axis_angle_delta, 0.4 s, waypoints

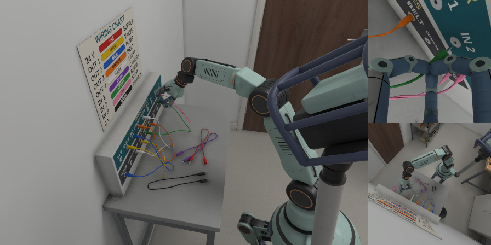R 655 -129 163, 56 14 -82, 60 -75 29, 2, tips 0 -8 133, 8 5 129, -6 7 134. Base. Camera 131 664 829, 35 -68 -64, -89 -45 -2

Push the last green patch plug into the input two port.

position: 0.8 0.4 0.2; rotation: -0.20 0.91 -0.36 5.9; gripper: 0.0; thumb: 0.0 0.5 -0.3; index: 0.1 0.0 0.0; middle: 0.6 -0.7 -0.5
base: 0.0 0.0 0.0
